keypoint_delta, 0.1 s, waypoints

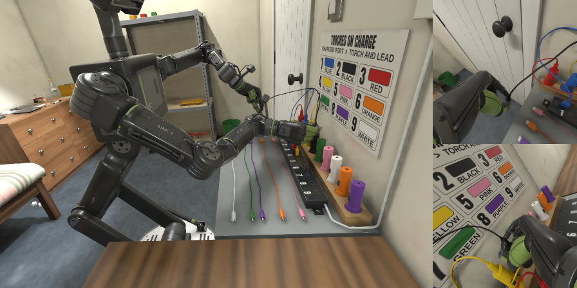R 318 318 695, 96 17 23, 24 -7 -97, 1, tips 18 35 106, 18 57 108, 7 45 63, -10 43 56, -22 42 51. L 163 310 947, 30 92 -24, -63 0 -78, 4, tips 12 -33 124, 16 -60 126, 7 -44 64, -10 -43 57, -21 -41 51. Base. Camera 1241, -5 44 90, 99 11 0

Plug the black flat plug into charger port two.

R501502499500503495498503504t502517490i504484489m500500500r500500500l500500501 L500500500503500504498500497t502489497i502511497m500500500r500500500l500500500 B500501500
